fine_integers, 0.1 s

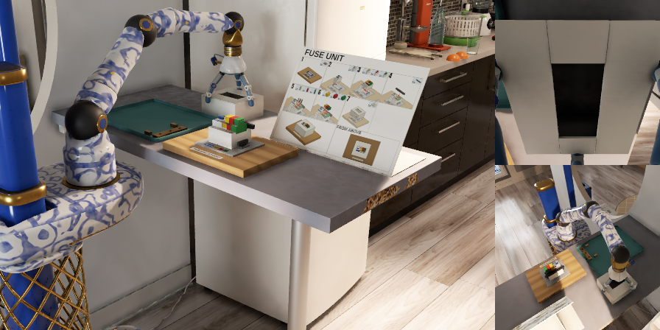R 638 4 60, 0 0 -100, 87 -50 1, 142, tips 0 -87 143, 76 45 142, -71 41 145. Base. Camera -803 -1394 614, 68 63 -37, 68 -73 1
63800,417,5961,27164,15662,30,14210,0,-8699,14285,7593,4516,14216,-7140,4108,14520,0,0,0

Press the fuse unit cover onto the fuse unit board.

63777,390,6731,27170,15647,-13,13985,0,-7351,14743,5791,3115,14916,-5481,3197,15071,13,11,1
